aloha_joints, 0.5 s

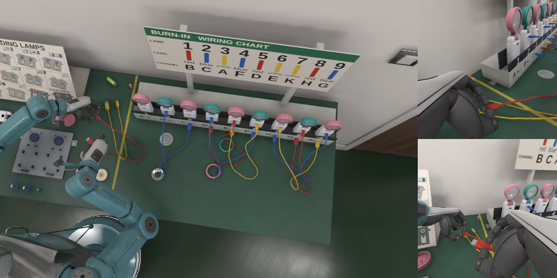R joints 46 17 -41 128 9 -101 91, 513 -55 169, 29 53 -79, 88 -47 0, 4, tips 19 32 107, 18 60 108, 6 44 65. L joints 68 14 -52 66 65 -56 24, 633 -2 83, -18 -48 -86, -93 36 0, 1, tips 18 -35 106, 18 -58 108, 6 -44 67. Torso joints 255. Base. Camera 349 -532 1357, 24 6 -97, 26 -97 1
[1.187, 0.251, -0.911, 1.159, 1.141, -0.973, 0.417, 0.01, 0.018, -0.035, 0.106, 0.018, -0.058, 0.108, 0.006, -0.044, 0.067, 0.802, 0.301, -0.709, 2.241, 0.165, -1.754, 1.582, 0.05, 0.019, 0.032, 0.107, 0.018, 0.060, 0.108, 0.006, 0.044, 0.065, 0.255, 0.000, 0.000, 0.000]

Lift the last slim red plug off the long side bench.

[1.209, 0.093, -0.903, 1.087, 1.321, -1.067, 0.217, 0.00, 0.018, -0.038, 0.105, 0.018, -0.055, 0.106, 0.006, -0.045, 0.066, 1.046, 0.423, -0.664, 2.206, 0.246, -2.011, 1.787, 0.01, 0.019, 0.037, 0.105, 0.019, 0.052, 0.105, 0.006, 0.045, 0.064, 0.256, 0.000, 0.000, 0.000]
